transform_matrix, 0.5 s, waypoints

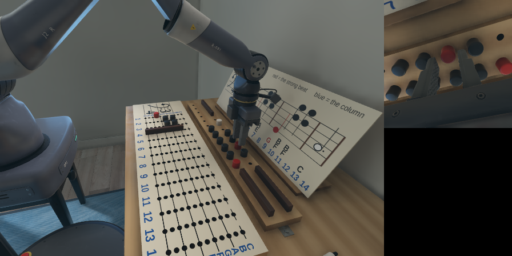R 655 -15 37, 0 0 -100, -2 -100 0, 30. Base. Camera 359 -481 383, 25 83 -50, 96 -28 1
matrix: 1.000 -0.019 -0.002 0.655 -0.019 -1.000 -0.002 -0.015 -0.002 0.002 -1.000 0.037; gripper: 0.030
base: 0.000 0.000 0.000

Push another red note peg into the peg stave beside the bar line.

matrix: 1.000 -0.019 -0.004 0.655 -0.019 -1.000 -0.002 -0.015 -0.004 0.002 -1.000 0.018
